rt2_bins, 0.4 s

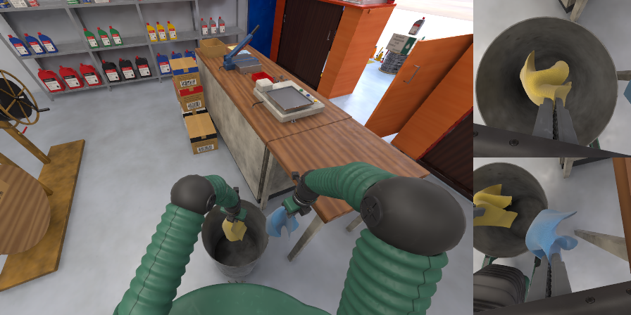R 454 -218 772, 9 4 -100, 40 -92 0, 3. L 510 5 601, 16 -7 -99, -40 -92 0, 3. Base. Head 0 47. Camera 113 -1 1478, 68 0 -73, 0 -100 0

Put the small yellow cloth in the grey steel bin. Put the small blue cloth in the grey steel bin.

0 128 128 128 128 128 128 243 129 128 54 122 114 128 242 128 128 128 128 128
